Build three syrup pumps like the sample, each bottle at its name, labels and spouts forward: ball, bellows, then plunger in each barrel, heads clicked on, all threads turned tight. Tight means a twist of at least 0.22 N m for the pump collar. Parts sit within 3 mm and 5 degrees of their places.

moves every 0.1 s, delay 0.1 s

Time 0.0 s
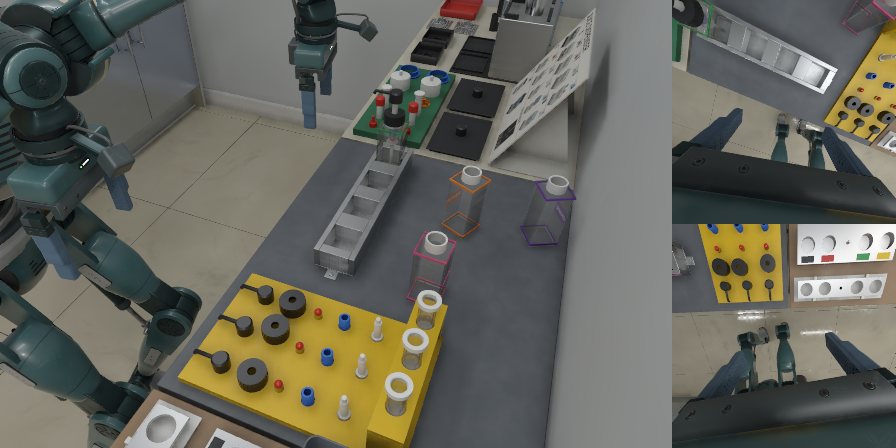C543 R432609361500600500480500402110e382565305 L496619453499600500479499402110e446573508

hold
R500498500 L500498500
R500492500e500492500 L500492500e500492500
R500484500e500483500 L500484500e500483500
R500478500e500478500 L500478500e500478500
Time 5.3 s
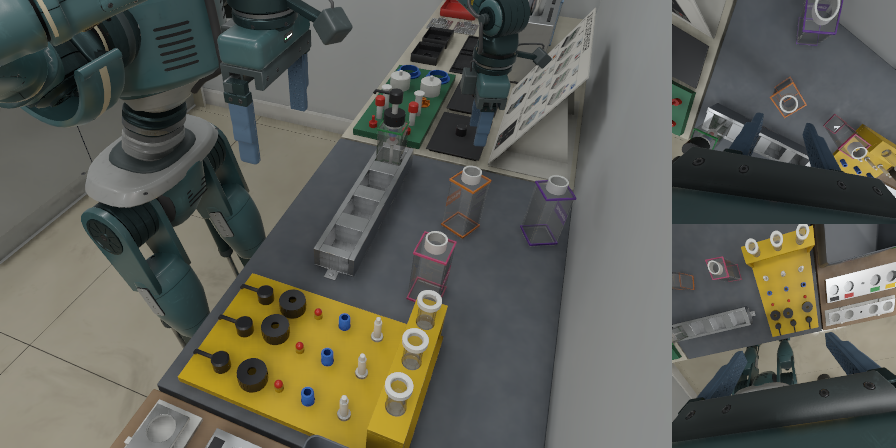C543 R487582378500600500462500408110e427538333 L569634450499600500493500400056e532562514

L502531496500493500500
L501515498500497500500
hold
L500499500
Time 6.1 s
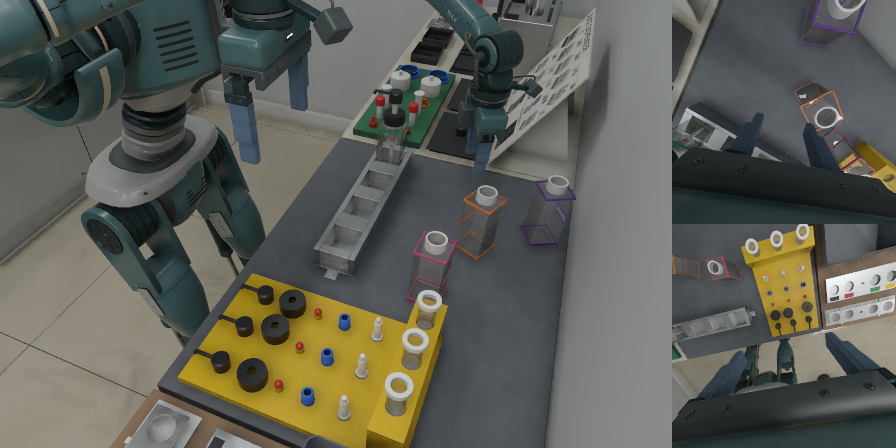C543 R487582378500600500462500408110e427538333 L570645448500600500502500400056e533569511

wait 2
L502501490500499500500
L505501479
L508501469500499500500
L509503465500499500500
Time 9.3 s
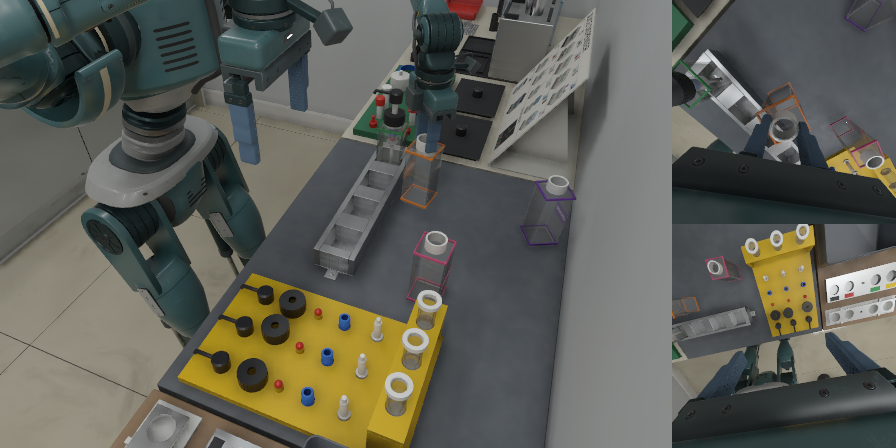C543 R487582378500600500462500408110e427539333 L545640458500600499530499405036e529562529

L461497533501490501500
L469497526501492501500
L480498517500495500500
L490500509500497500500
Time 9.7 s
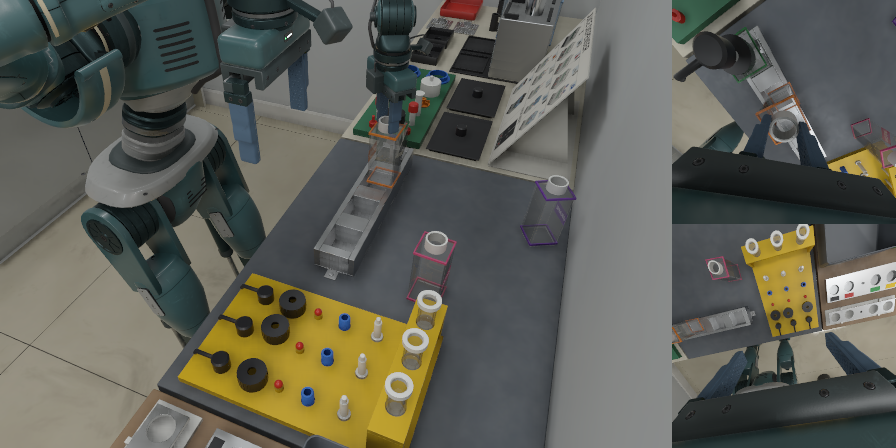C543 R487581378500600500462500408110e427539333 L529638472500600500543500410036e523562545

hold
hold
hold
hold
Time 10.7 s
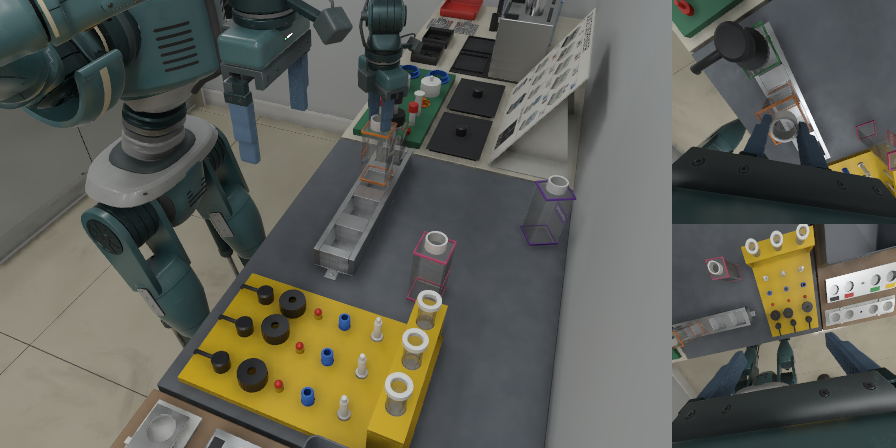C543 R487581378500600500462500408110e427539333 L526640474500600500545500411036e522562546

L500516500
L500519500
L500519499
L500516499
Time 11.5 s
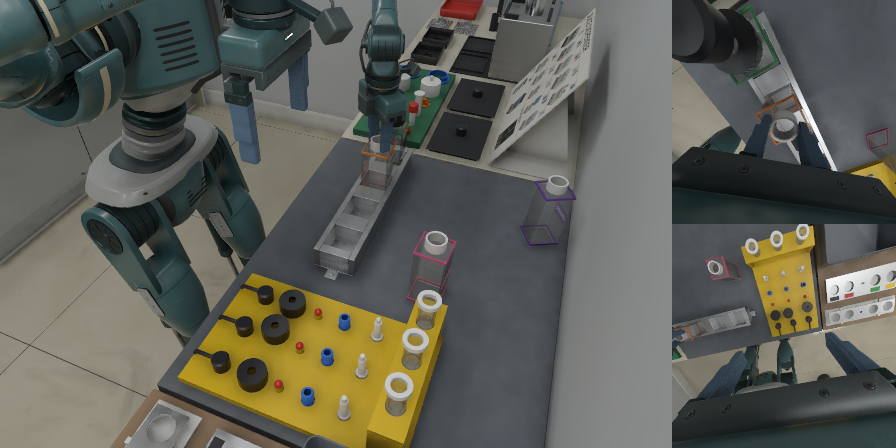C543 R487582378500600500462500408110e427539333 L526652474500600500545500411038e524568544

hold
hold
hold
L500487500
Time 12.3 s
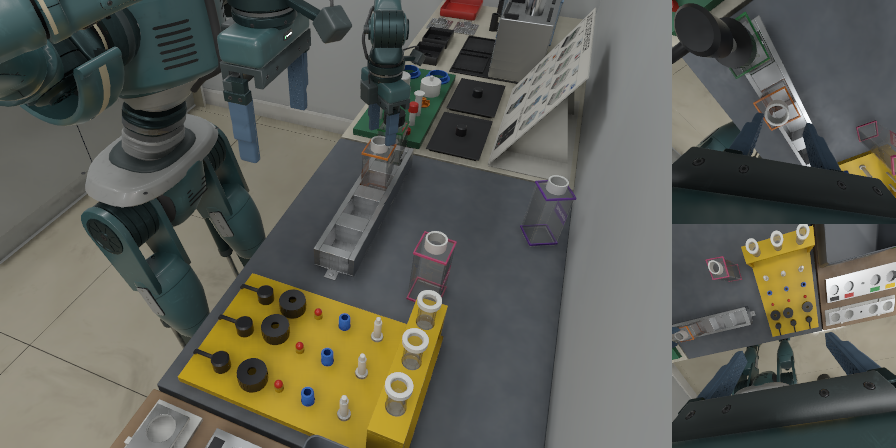C543 R487581378500600500462500408110e427538332 L528643469500600500543500410056e524564542

L514499449500505500500
L515502447500505500500
L514503447500505500500
L514504447500505500500
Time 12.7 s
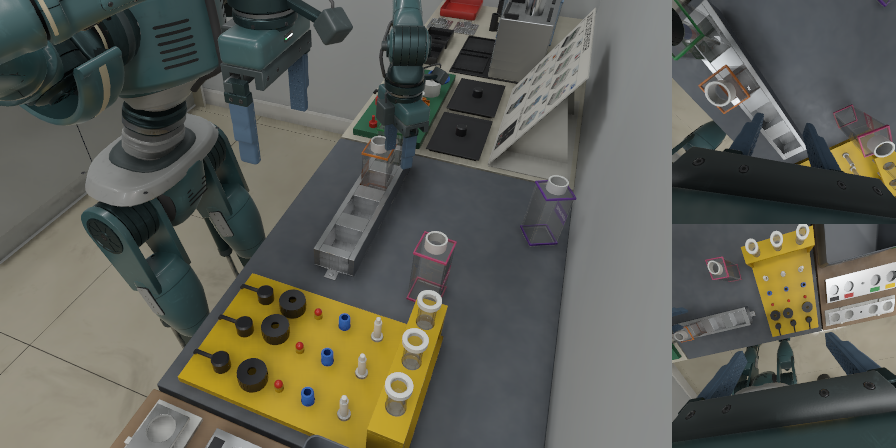C543 R487582378500600500462500408110e427538332 L534642446499600500537500407056e532563521

L515504447500506499500
L515503447499506499500
L515502446499505500500
L515503449500505500500
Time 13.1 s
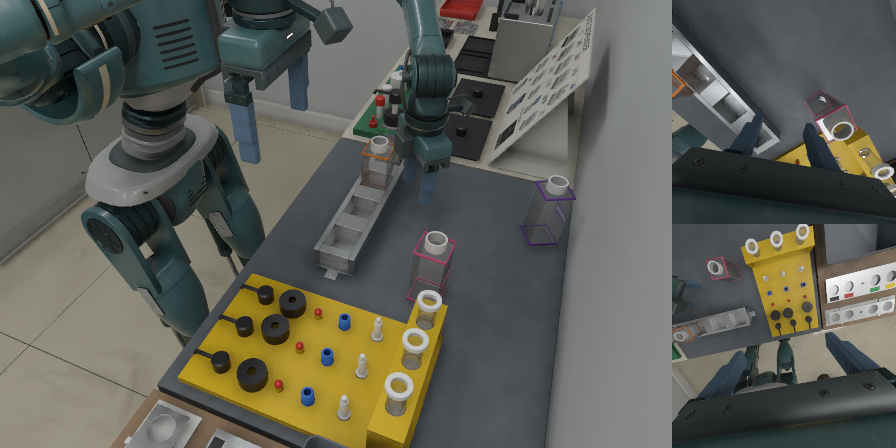C543 R487582378500600500462500408110e427538332 L540644423499600500529500404056e533567497

L514503453500505499500
L511503463
L508502475499502499500
L505500488
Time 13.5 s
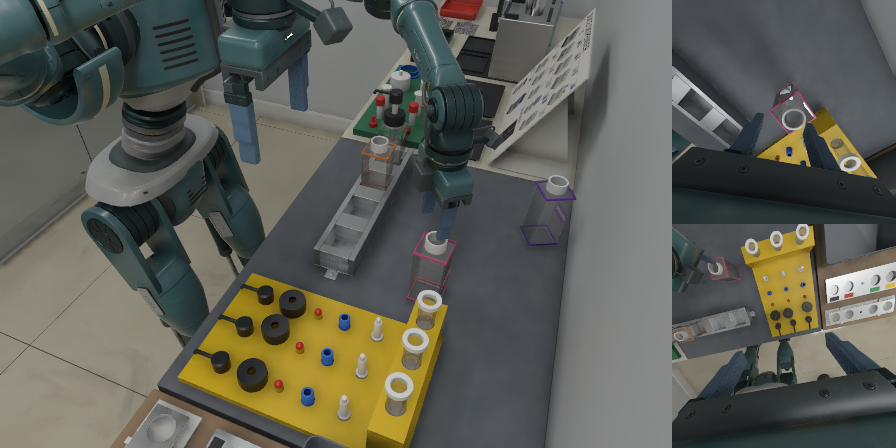C543 R487582378500600500462500408110e427538332 L545645404499600501524501403056e527572476

hold
hold
hold
hold
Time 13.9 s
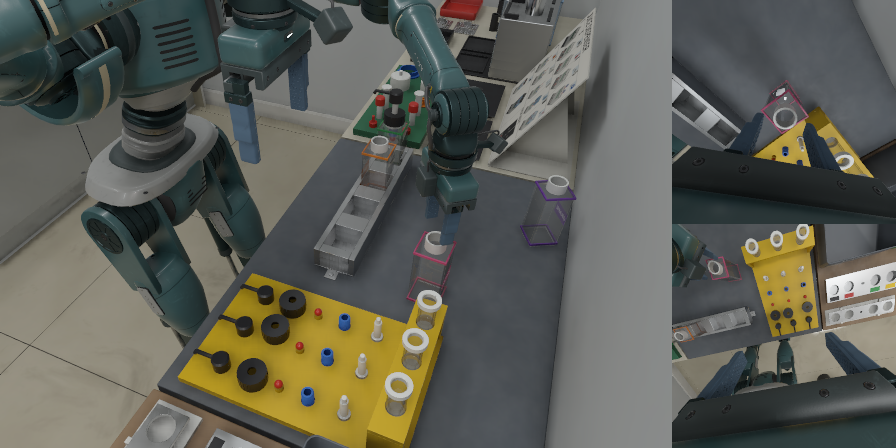C543 R487582378500600500462500408110e427538332 L546645402500600500523500403056e525573473

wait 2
L500510499
L500520498
L500521498
L500516499
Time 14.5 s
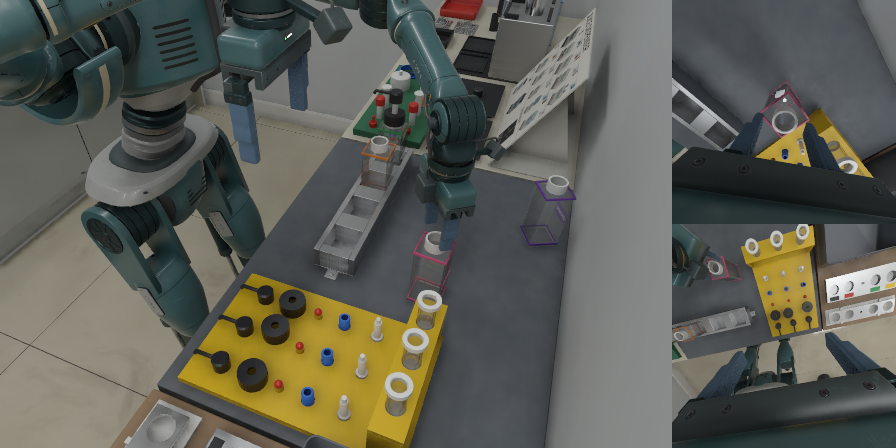C543 R487582378500600500462500408110e427538332 L546649402500600500523500403056e525575472

L500509500
hold
hold
L500500500500500500472
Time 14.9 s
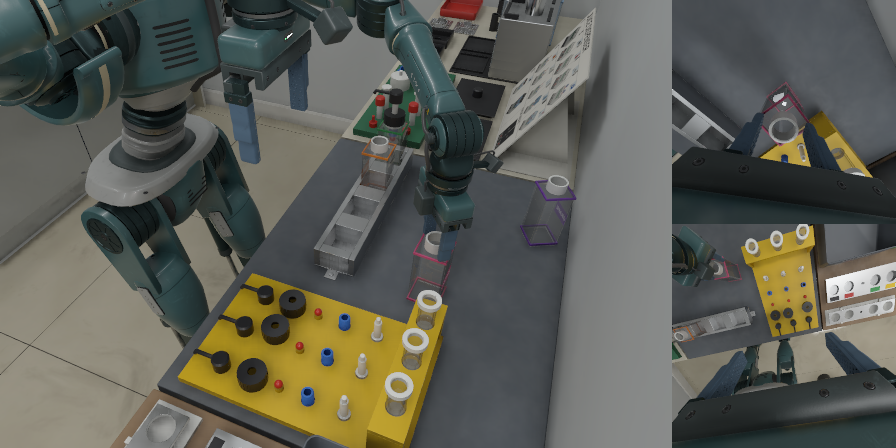C543 R487582378500600500462500408110e427538332 L546654401500600500523500403056e524578471

hold
hold
hold
hold
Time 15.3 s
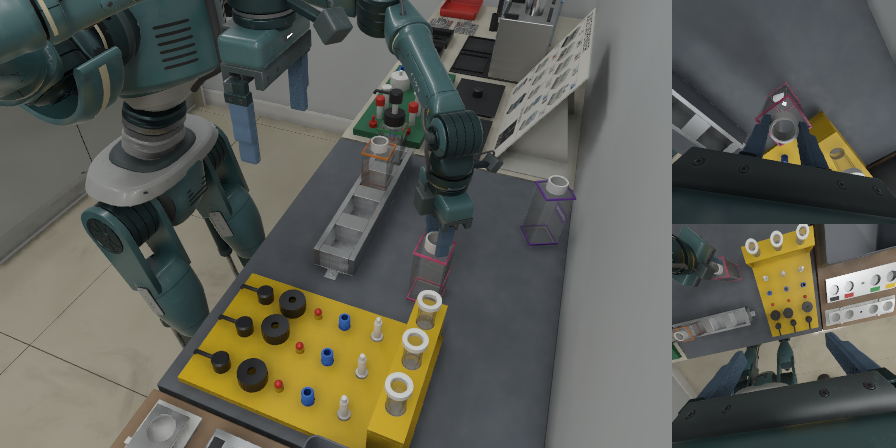C543 R487582378500600500462500408110e427538332 L546654401500600500523500403036e524578471

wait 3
L500486501
L498473501500497500500
L493472504500485500500
Re500500501 L488479508500471500500e506480512
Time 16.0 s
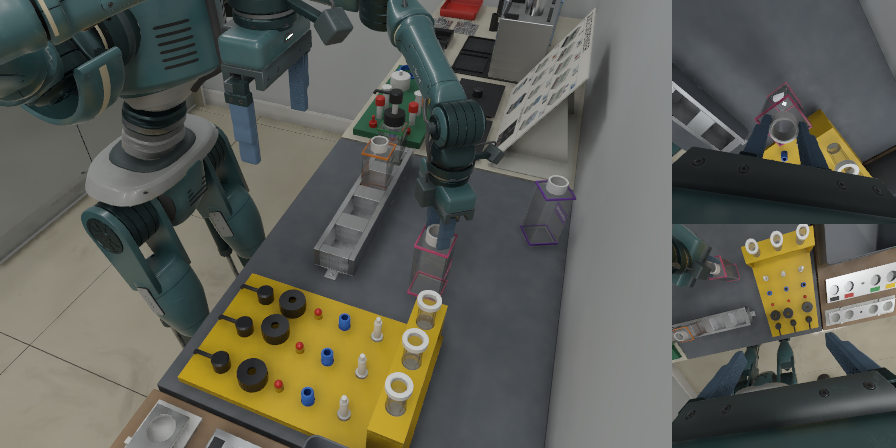C543 R487582378500600500462500408110e427538332 L546650402500600500523500403036e525575472

L485487510500463500500
L483494511500461500500
L483498512500460500500
L483498512500460500500
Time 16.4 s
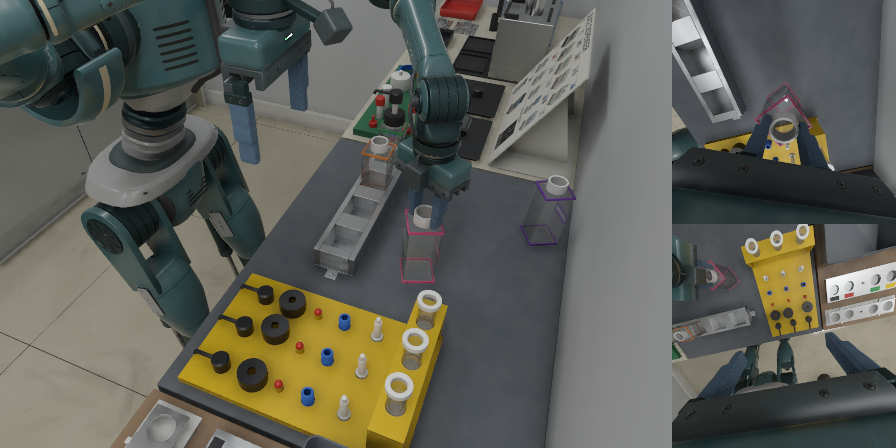C543 R487582378500600500462500408110e427538333 L539642406500600500568500427036e528568478

L484498511499460500500
L484498511499460500500
L483498511500460501500
L483498511500460501500e501488508
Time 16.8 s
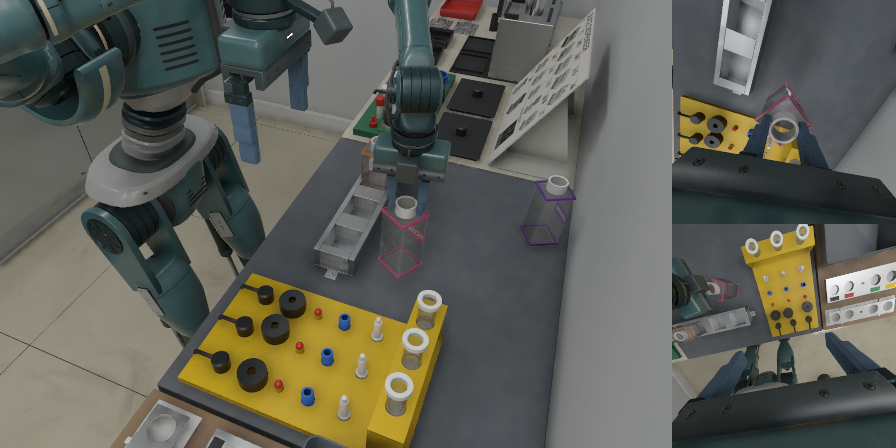C543 R487582378500600500462500408110e427538333 L532641411500600500598499480036e529564483

L484498511500460500500e501489508
L484498511500460500500e501491508
L483498511500460500500e500490506
L483498512500460500500
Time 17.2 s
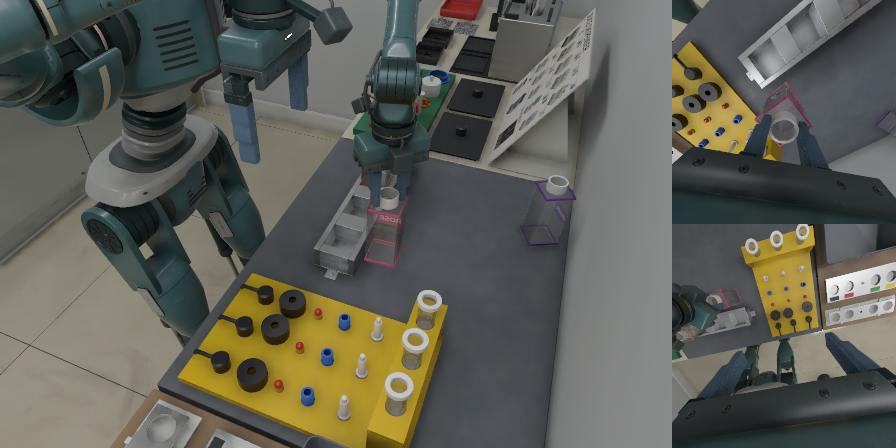C543 R487582378500600500462500408110e427538333 L524640416500600500592500540036e530560487

L484497511500460500500
L484498511500460500500
L483498511500460500500
L483498511499459500500
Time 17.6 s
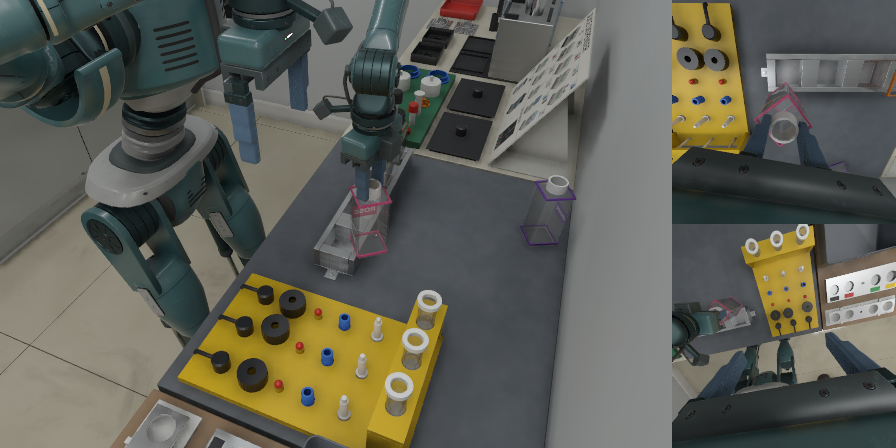C543 R487582378500600500462500408110e427538333 L517640421500600500552500585036e530556489

L483498511499459500500
L484498511500461500500e498488503
L487498510500467500500
L489498507500474500500
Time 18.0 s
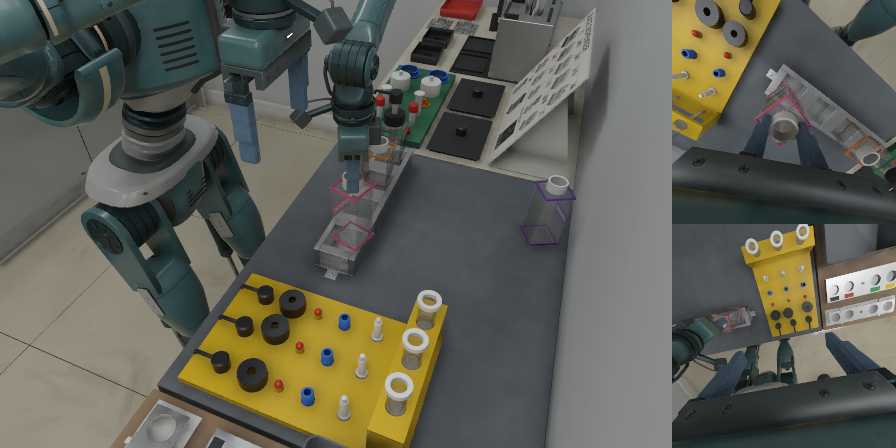C543 R487582378500600500462500408110e427538333 L510639426500600500494500600036e529552491

L494499504500486501500
hold
hold
hold
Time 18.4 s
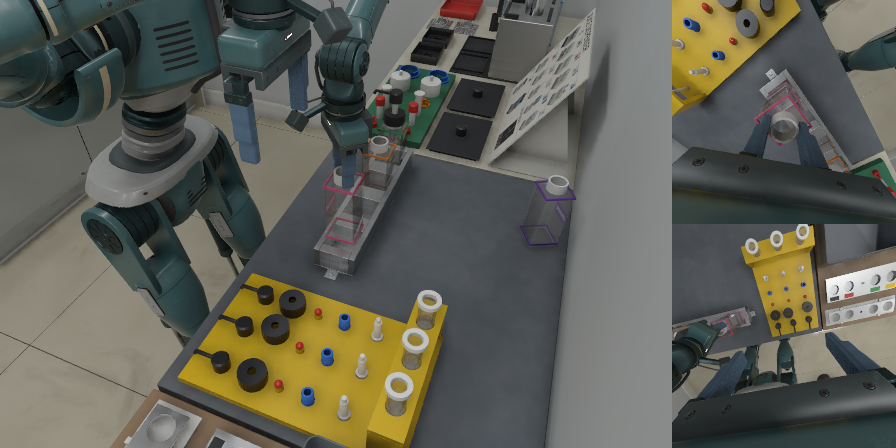C543 R487582378500600500462500408110e427538333 L507638428500600500470500595036e529550492

hold
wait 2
L499504500
L498509501
L498511501
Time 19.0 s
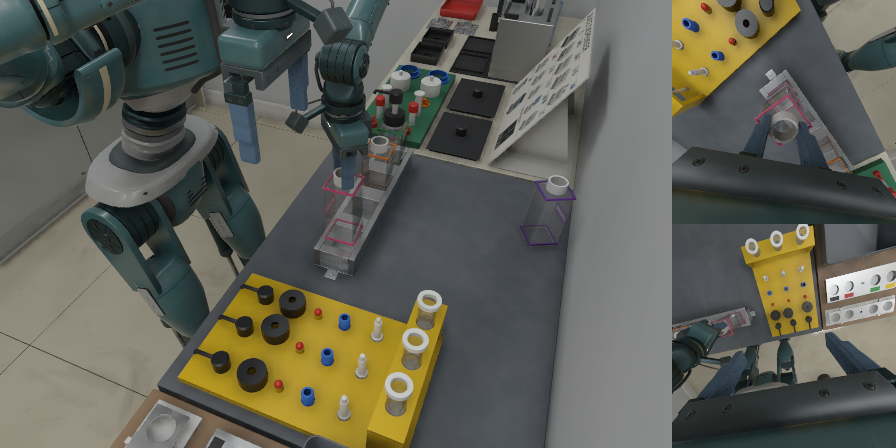C543 R487582378500600500462500408110e427538333 L507640428500600500470500595036e529550492

L499512501
L501515500
L501519500
L500520500
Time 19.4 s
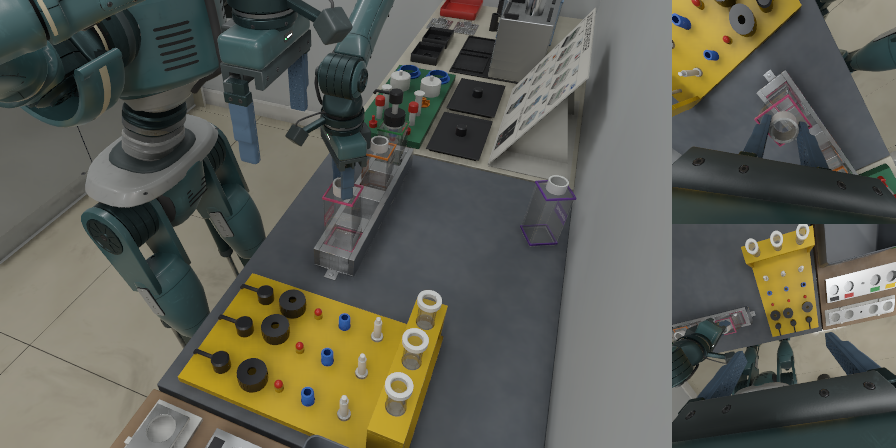C543 R487582378500600500462500408110e427538333 L506645428500600500470500595036e530554490

L500516500
L500511500
L500507500500500500520
hold
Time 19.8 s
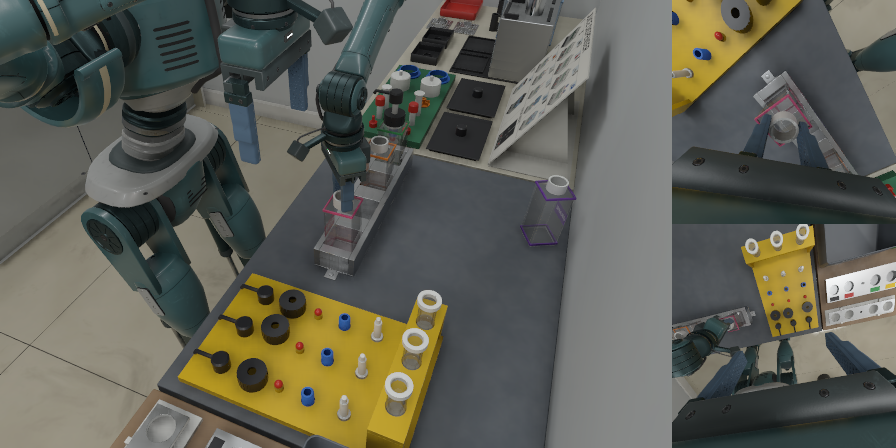C543 R487582378500600500462500408110e427538333 L506652428500600500470500595036e530558489

hold
L500500500
hold
hold
hold
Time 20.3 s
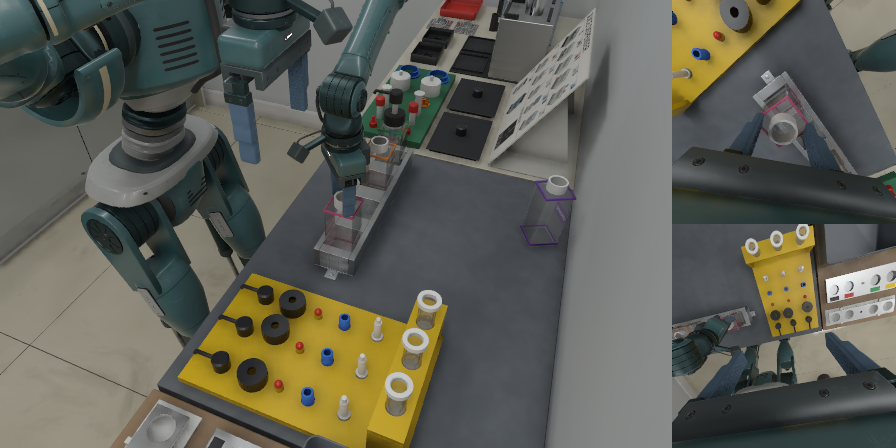C543 R487582378500600500462500408110e427538333 L506653428500600500470500595056e530559488

hold
L500487500
L503474500500501499500
L518473503501504497500
L536478505502507496500
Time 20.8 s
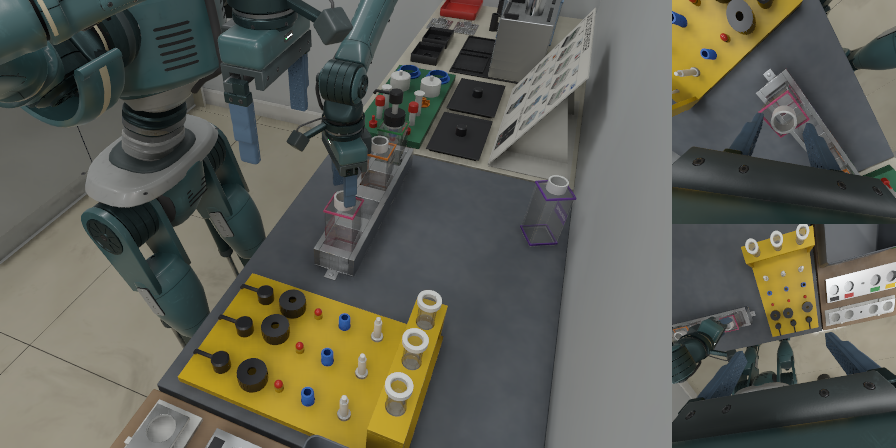C543 R487582378500600500462500408110e427538333 L508646428501600500472500596056e530555490

L549489507502510495500e501492516
L555498508501512494500e502498515
L558501508501512493500e502501513
L558502508501512492500
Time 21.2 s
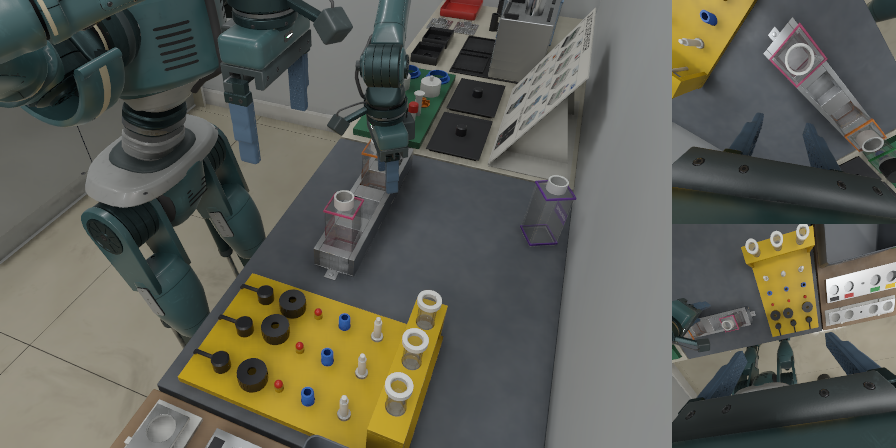C543 R487581378500600500462500408110e427538333 L530642431510600501487500599056e530552497

L558502507500512492500
L558502507500512492500
L558502508500512492500
L558502507500512493500
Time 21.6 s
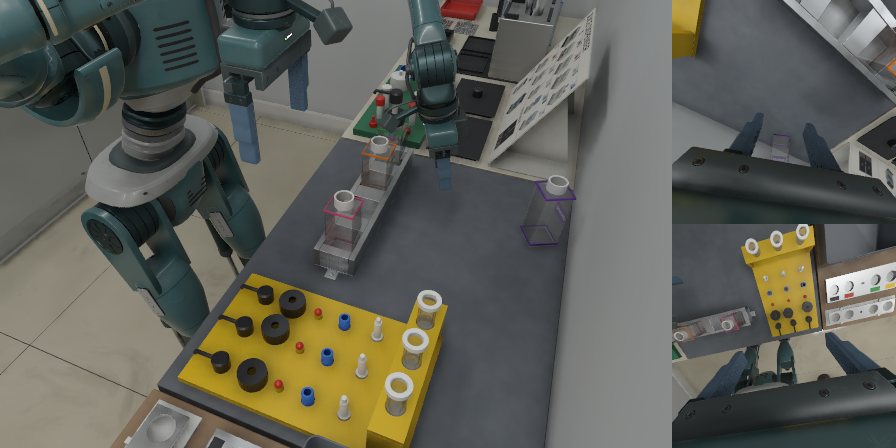C543 R487582378500600500462500408110e427538333 L556643435521598499506500600056e531555501

L557501506499512493500
L557501506498512492500
L558501507498512492500
L557501506498512493500
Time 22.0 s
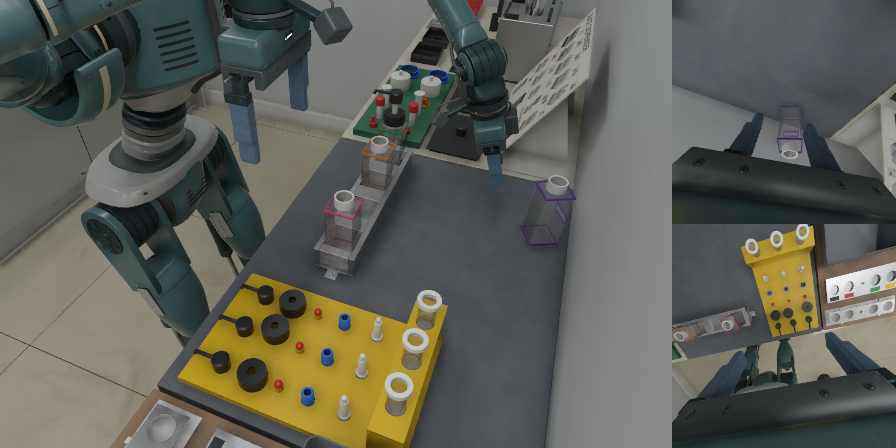C543 R487582378500600500462500408110e427538333 L581644438531595493524500597056e532561503

L556501505498512493500
L552501504497512493500
L540501503497509494500
L527500501498506496500
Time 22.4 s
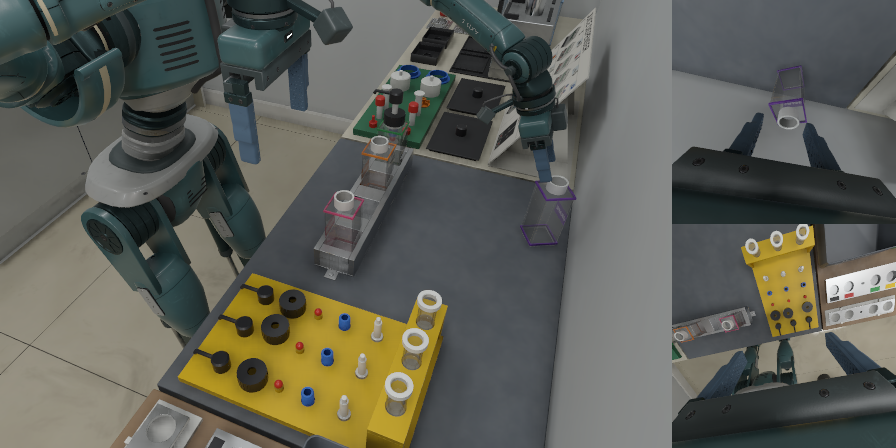C543 R487582378500600500462500408110e427538333 L605644441537591484540500592056e533570500

L514500499
hold
L500500499
hold
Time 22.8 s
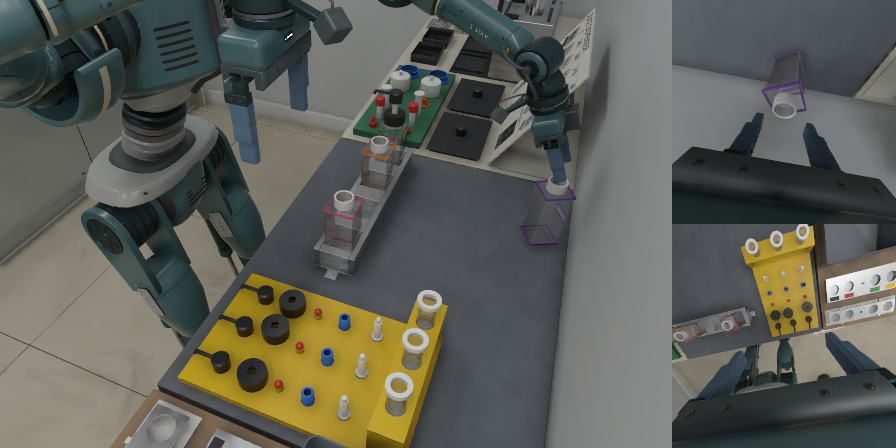C543 R487582378500600500462500408110e427538333 L610644441539590481544500590056e532574497

hold
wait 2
L500510499
L501519498
L501521498
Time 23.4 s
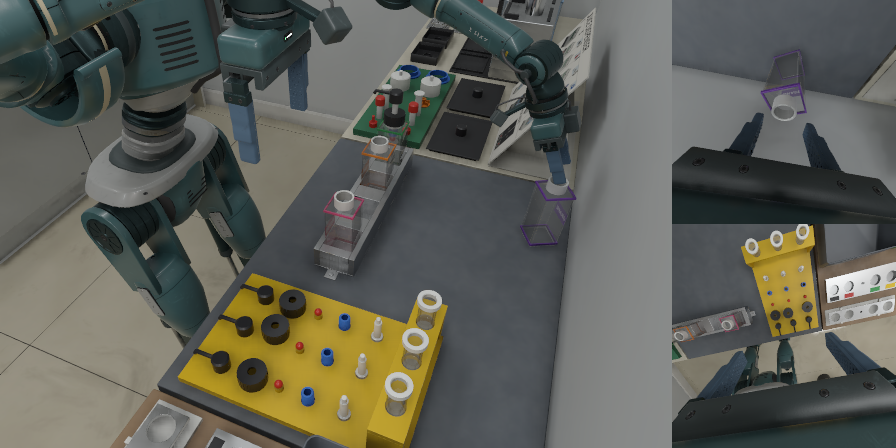C543 R487582378500600500462500408110e427538333 L610647441539590481544500590056e532575496

L501517499
L500509500
hold
hold
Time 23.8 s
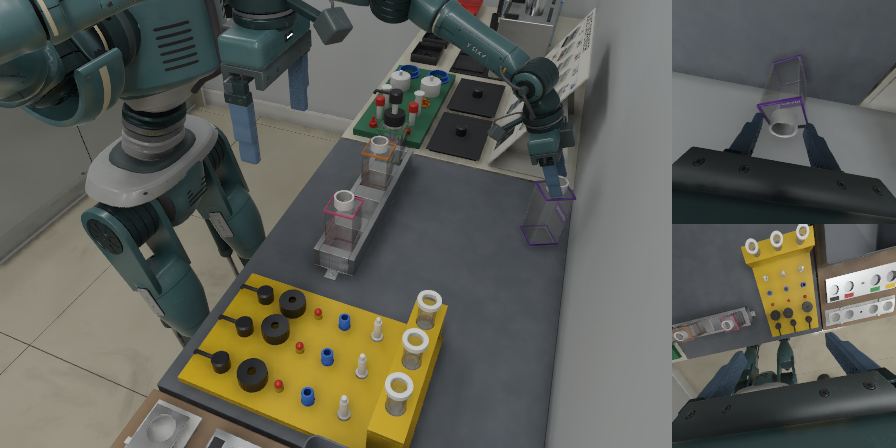C543 R487582378500600500462500408110e427538333 L610653440539590481544500590056e531580493

L500500500500500500472
hold
hold
hold
hold
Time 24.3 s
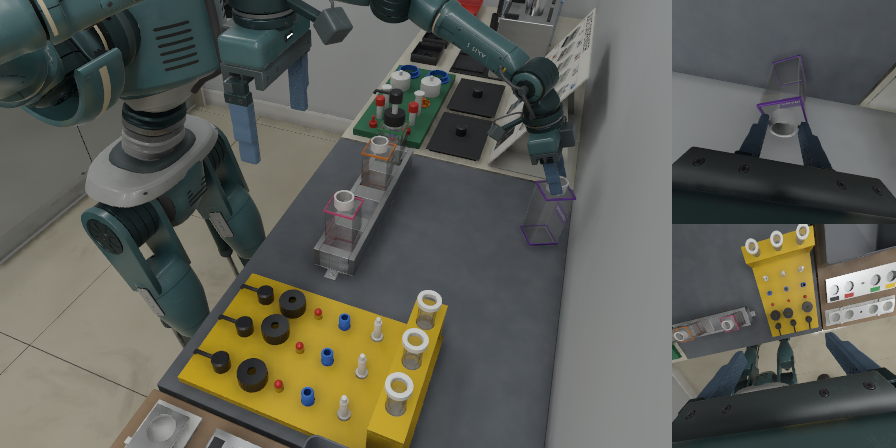C543 R487582378500600500462500408110e427538333 L610653440539590481544500590037e531580493

hold
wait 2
L500485500500501500490
L497471499500504500500
L485470496500516500500
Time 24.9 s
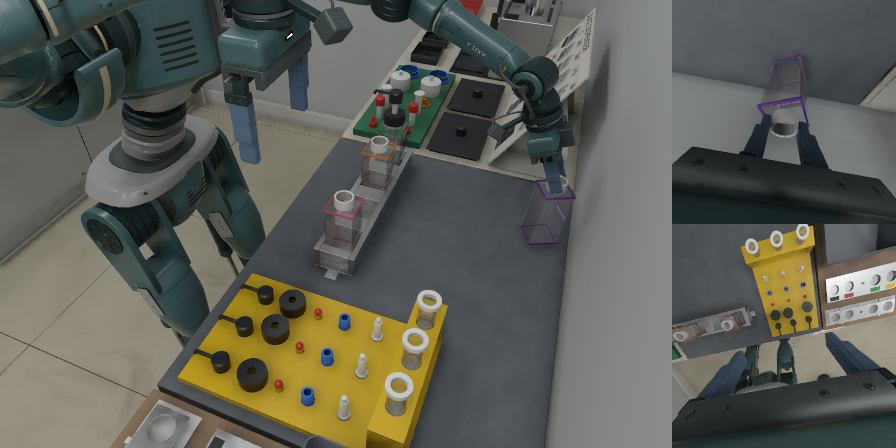C543 R487582378500600500462500408110e427538333 L610651440539590481544500590036e532579494

L471479493500529500500e504480534
L464487491500537500500
L461493491500541501500
L460497492500542501500
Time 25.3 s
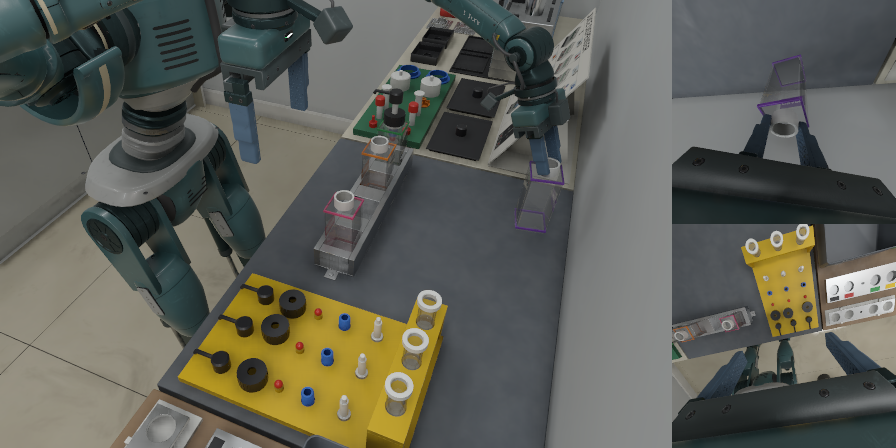C543 R487581378500600500462500408110e427538333 L600641437530590468574499567036e533570507

L460498494500541500500
L459499496500541500500
L459498497500541501500
L460499499500540501500
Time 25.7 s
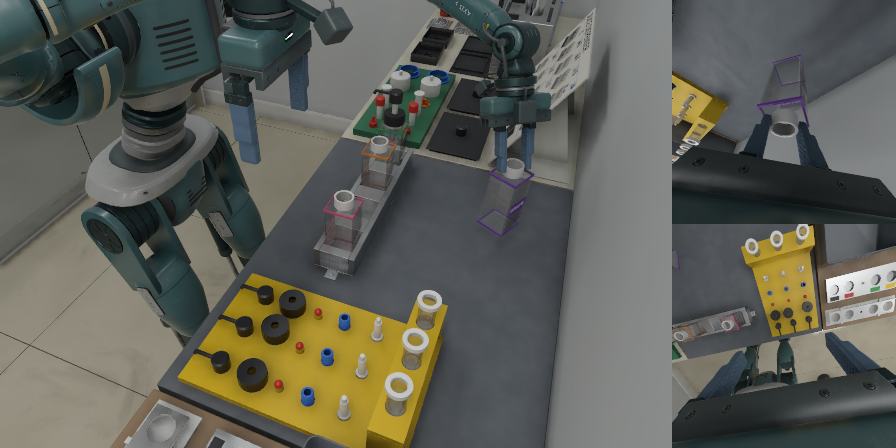C543 R487582378500600500462500408110e427538333 L584639435508590458598499518036e533573515

L459499501500542500500
L460499503500542500500
L461498505501541501500
L461498506501541501500
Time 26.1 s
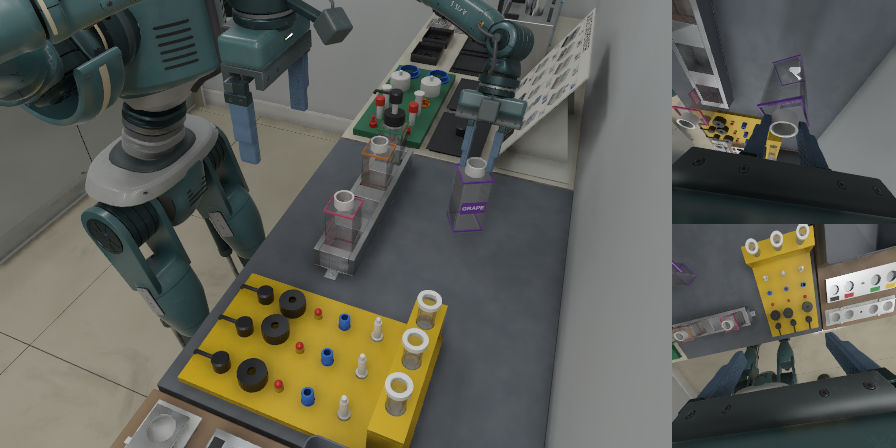C543 R487582378500600500462500408110e427538333 L565639435479590462587499450036e532575516

L462499506500540500500e501498493
L462499508500541500500e502496490
L464498510501540500500
L464498511501540501500
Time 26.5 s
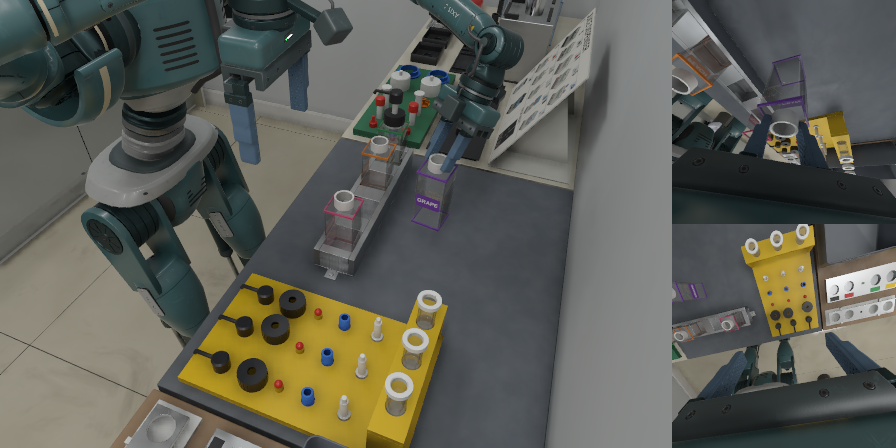C543 R487582378500600500462500408110e427538333 L548638438461590482541499409036e533575513

L465498512501540501500
L466499514501541500500
L467499515500541500500
L468499515500541501500e500495495
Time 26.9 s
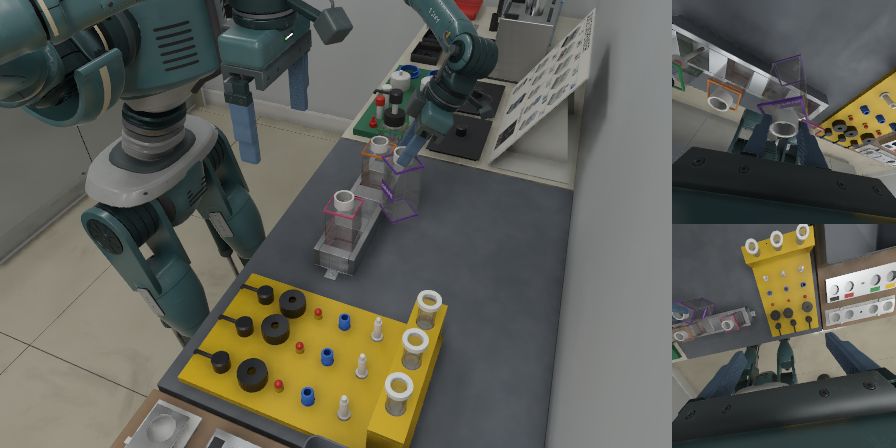C543 R487582378500600500462500408110e427538333 L532637444458590509480500402036e533574510

L469500515501539501500e500494494
Re500502500 L474500513501533500500e500495493
L480500510500526500500
L490500505500514500500
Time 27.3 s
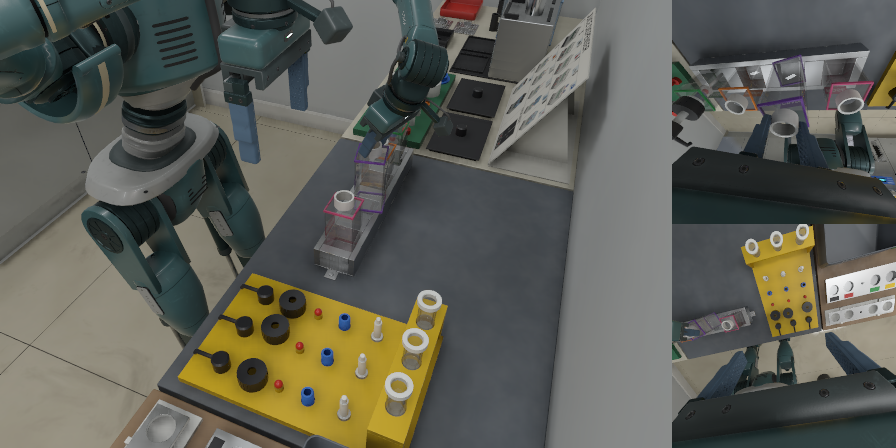C543 R487582378500600500462500408110e427538332 L519637450470590531429500429036e533572507

L498499501500504500500
hold
L500500500
hold
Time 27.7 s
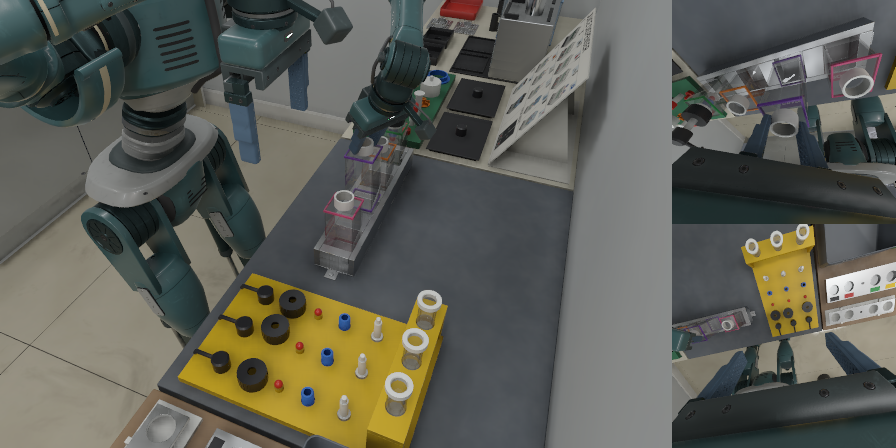C543 R487582378500600500462500408110e427538333 L516637452474590534421500439036e533572506

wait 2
L499504500500500501500
L498508500
L499510500
L500511500
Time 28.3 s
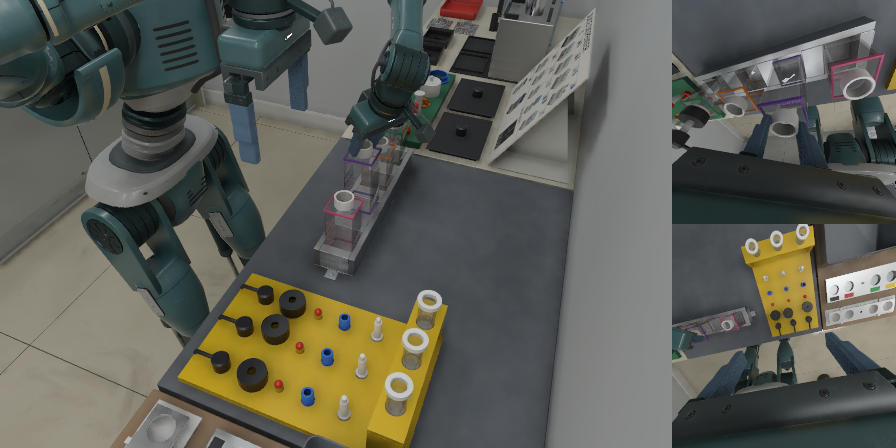C543 R487582378500600500462500408110e427538333 L516639452473590534421499439036e533573506

L500516500
L500520500
L500519500
L500516500
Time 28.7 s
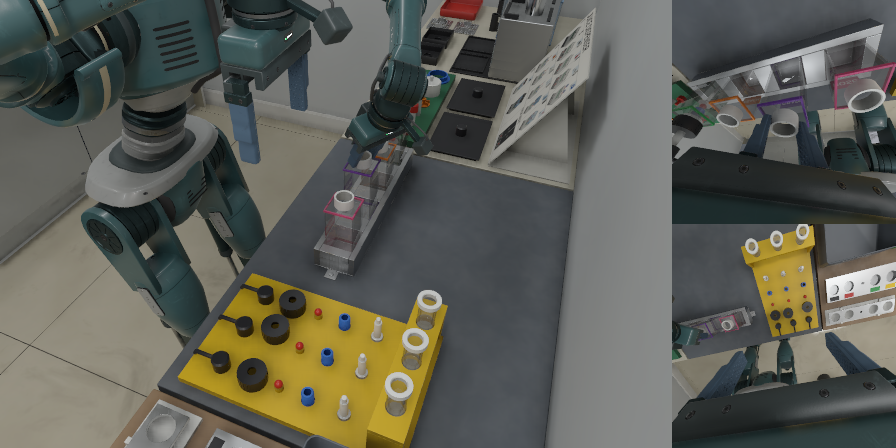C543 R487582378500600500462500408110e427538333 L516646452473590534421499439036e533577506

L500511500
L500507500500499500520
hold
L500501500
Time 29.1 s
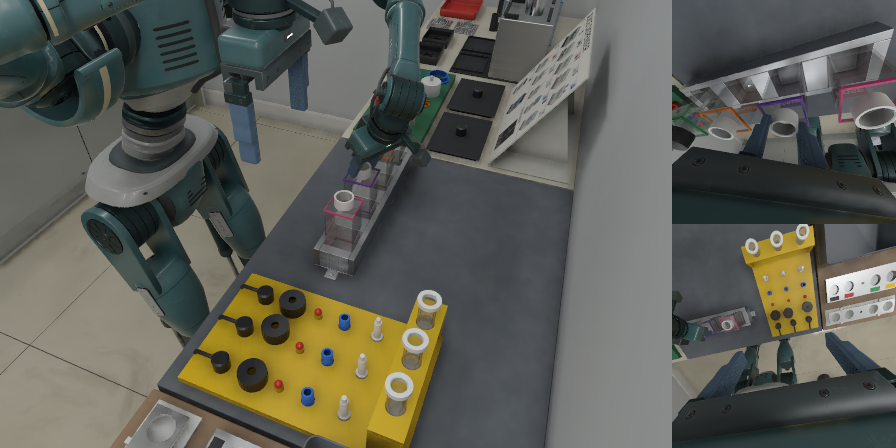C543 R487582378500600500462500408110e427538333 L516651452473590534421499439041e533580505

hold
hold
hold
R510512498500501500460 L500487500
R520525496500502500460 L500473502
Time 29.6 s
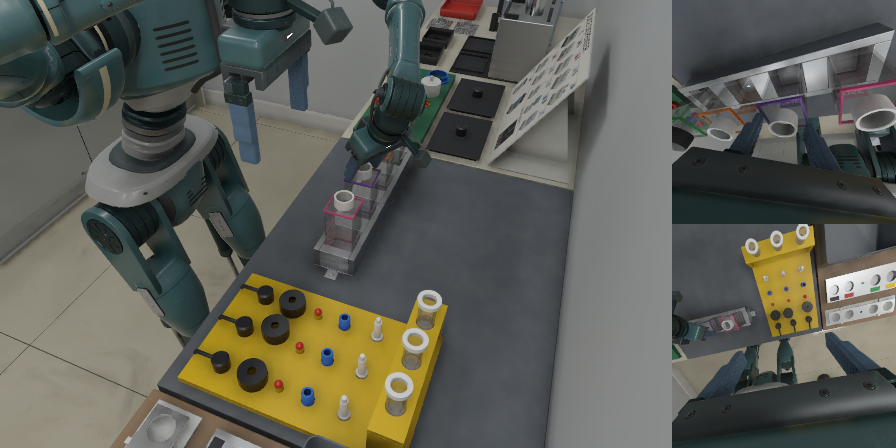C543 R487582378500600500462500408110e427538333 L516652452473590534421499438056e533580505

R530536495500503500460 L500467513499496499500
R536543494500504500460 L499468527497490497500e499478539
R538546494500504500462e529514506 L500474537496486496500
R539548494500504500500e531514508 L500481542495485496500
